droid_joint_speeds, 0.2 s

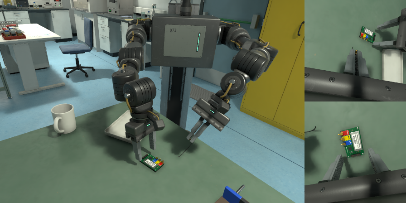R joints 77 -4 5 17 -41 -89 -10, 752 -153 38, 8 11 -99, 79 -61 0, 59. L joints 86 6 -75 46 -63 4 -80, 732 -7 88, 28 -56 -78, -51 -77 37, 3. Torso joints 620. Camera 1261 -120 496, -88 -3 -47, -5 100 3

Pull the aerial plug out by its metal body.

[-0.05, 0.00, -0.05, 0.00, 0.06, 0.08, -0.05, 0.47, 0.00, 0.00, 0.00, 0.01, 0.00, 0.00, 0.00, 1.00, 0.000]
